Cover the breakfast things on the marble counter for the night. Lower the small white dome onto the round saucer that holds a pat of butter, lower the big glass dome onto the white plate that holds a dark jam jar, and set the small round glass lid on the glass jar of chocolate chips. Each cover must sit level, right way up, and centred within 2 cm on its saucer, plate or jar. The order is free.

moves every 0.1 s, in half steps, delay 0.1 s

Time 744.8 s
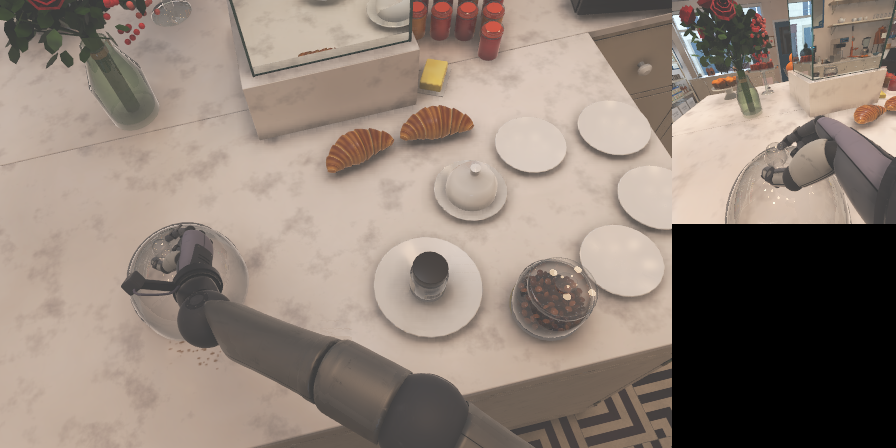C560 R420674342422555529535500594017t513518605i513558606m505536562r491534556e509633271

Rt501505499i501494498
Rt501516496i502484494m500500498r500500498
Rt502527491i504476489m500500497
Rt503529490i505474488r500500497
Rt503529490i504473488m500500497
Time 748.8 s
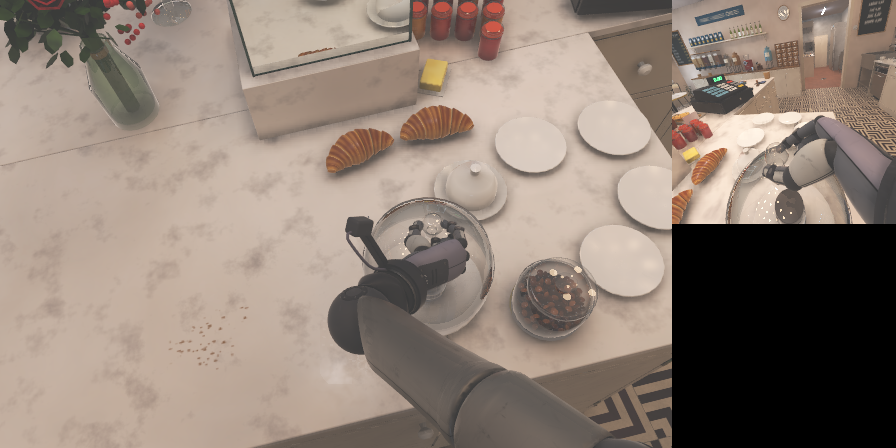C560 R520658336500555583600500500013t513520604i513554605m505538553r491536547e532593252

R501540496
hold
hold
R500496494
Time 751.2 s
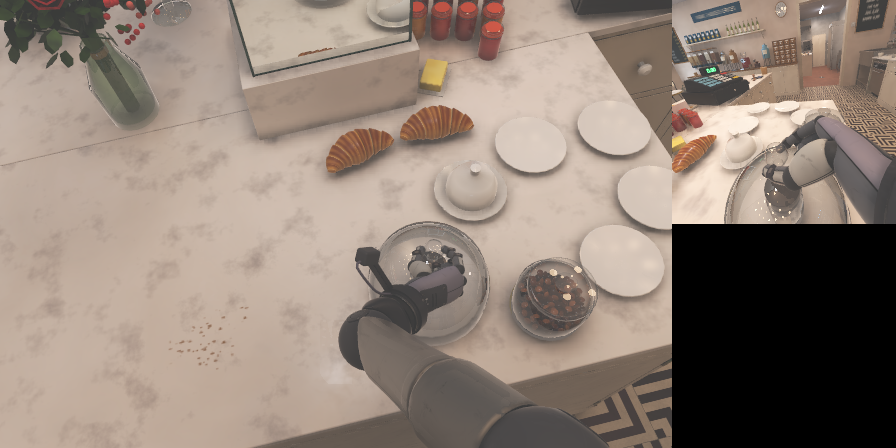C560 R521674336501555583600500499013t513520604i513553605m505538553r491536547e526599257

Rt501515496i502486495
Rt499500500i500500501
Rt500499500i500501500
R500494494t500498500i500502500
R499486489t500497499i500503499
R499472480t500494499i500509499m500500502r500499502
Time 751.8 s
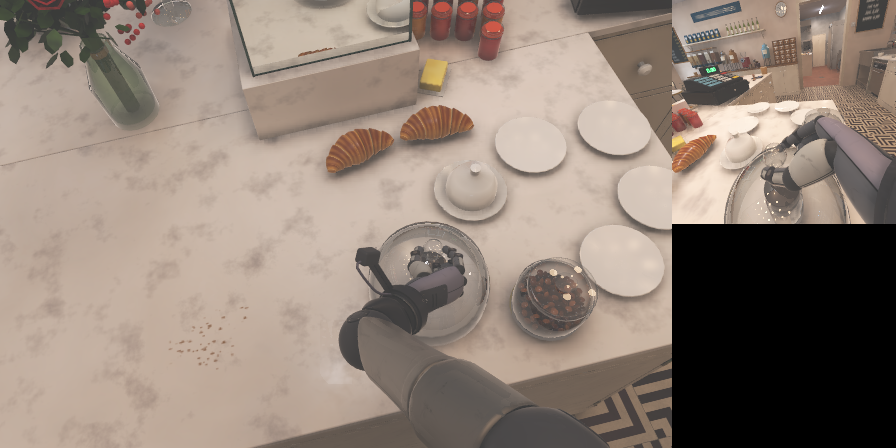C560 R521674336501555583600500499017t513517605i513556606m505538553r491536547e526599257

R500456470t500487500i500516500m500499506r500499504e517476467
R501438463t500481500i500522500m500498506r500498505
R501422460t500483500i500520500m500499506r500499505
R501410460m500500504r500499504
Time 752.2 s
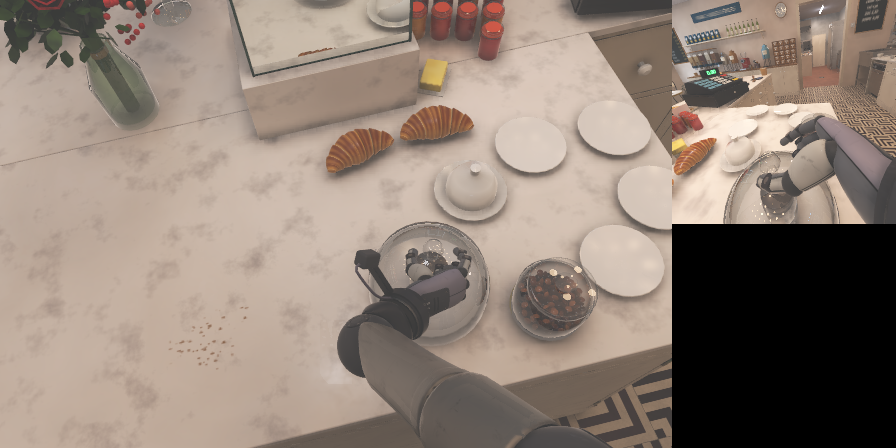C560 R521666332501555583600500499042t513501605i512576606m505536559r491534552e531594250

R500408465
R500412470t500499500
R499428477
R499446483
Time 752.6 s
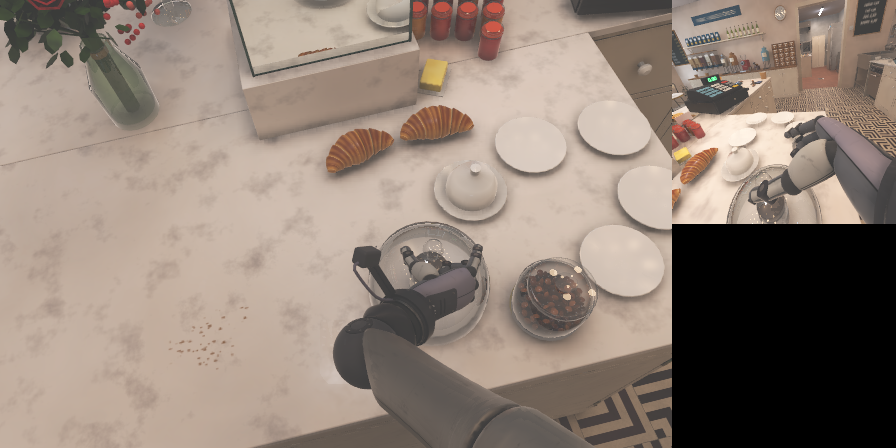C560 R521654326500555583600500499054t513494604i512585605m505536562r491533555e537589245

R499468489
hold
Rm500500501
hold
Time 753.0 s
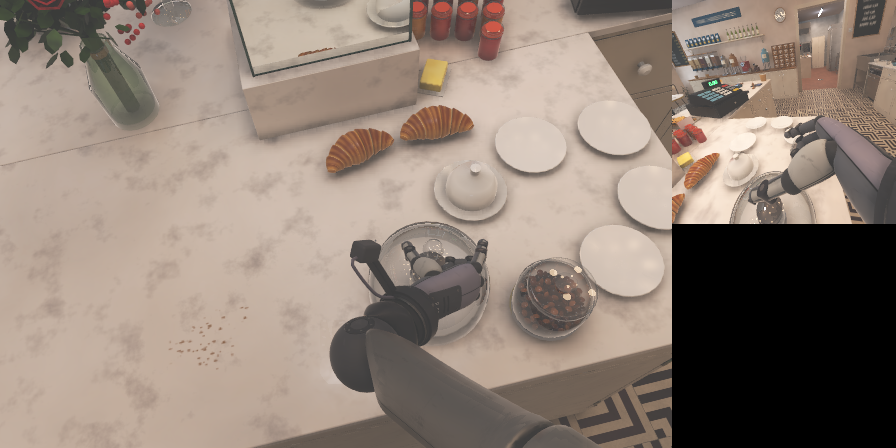C560 R521647324500555583600500499054t513494604i512585605m505536562r491533555e541587242

hold
hold
R500498500
R500500500
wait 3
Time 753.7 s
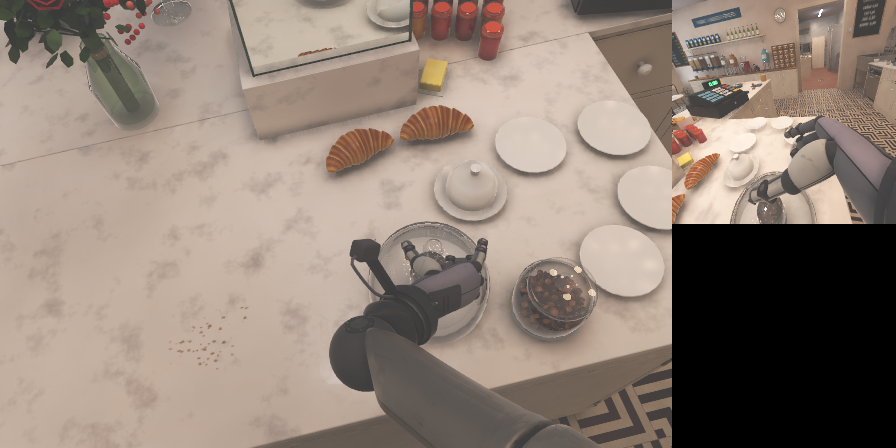C560 R521647325501555583600500499054t513494604i512585605m505536563r491533555e541587242

hold
hold
hold
hold
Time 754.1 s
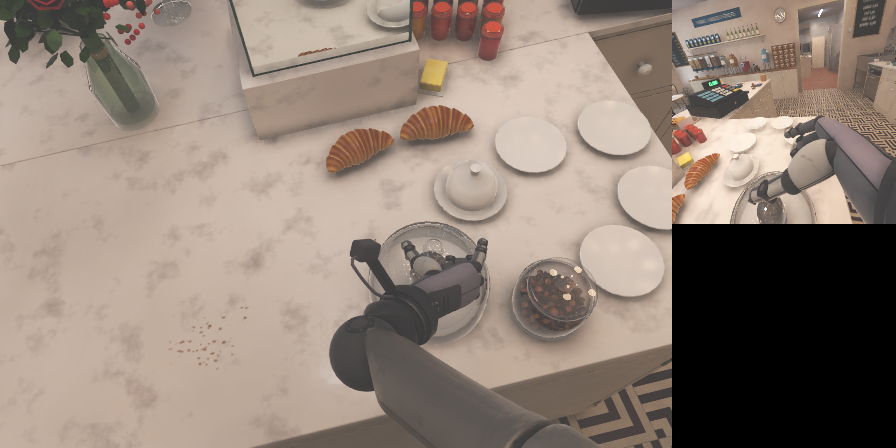C560 R521647325501555583600500499054t513494604i512585605m505536563r491533555e541587242

R499498499
hold
hold
hold
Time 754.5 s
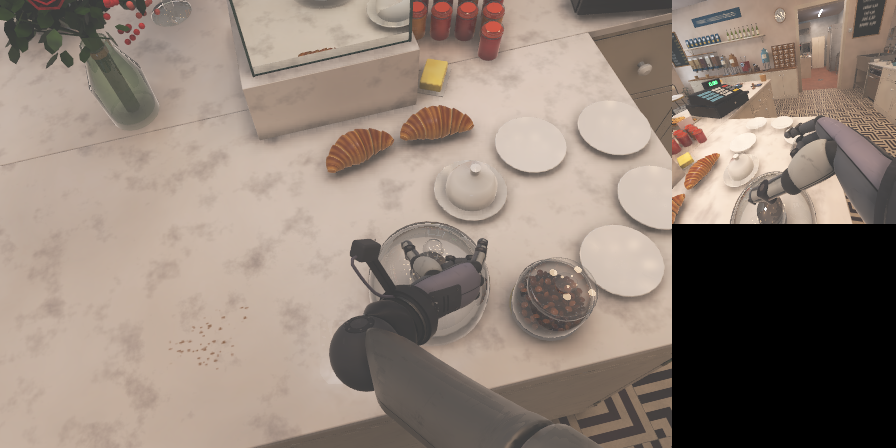C560 R521647325501555583600500499054t513494604i512585605m505536563r491533555e541587242

done
